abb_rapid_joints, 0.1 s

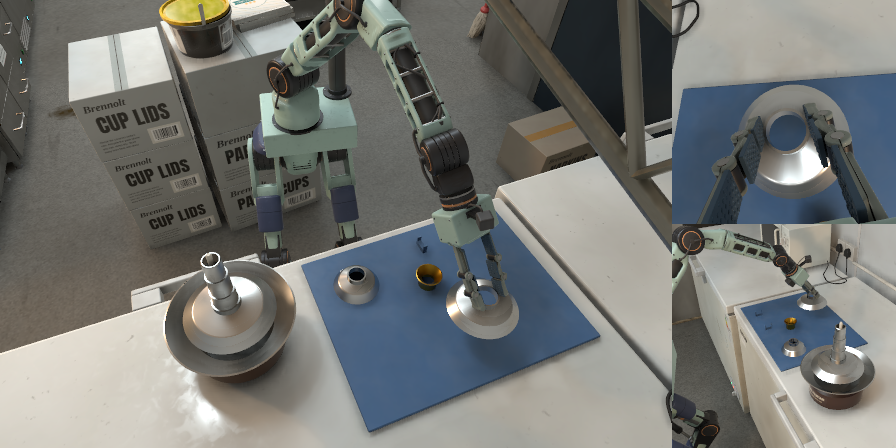R joints -36 40 -20 79 29 27 -22, 720 292 136, 56 25 -79, 40 -92 0, 45. Torso joints 312. Base. Camera 1136 -50 870, -65 9 -75, 16 99 -2
MoveAbsJ [-35.6,39.9,-20.4,79.0,29.3,26.8,-21.6], vmax, fine, tool0;
g_MoveTo 44.8;
Set_torso [312.1];
Set_base [0.0,0.0,0.0];

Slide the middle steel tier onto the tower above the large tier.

MoveAbsJ [-37.2,36.0,-25.0,80.7,27.1,29.5,-16.9], vmax, fine, tool0;
g_MoveTo 31.3;
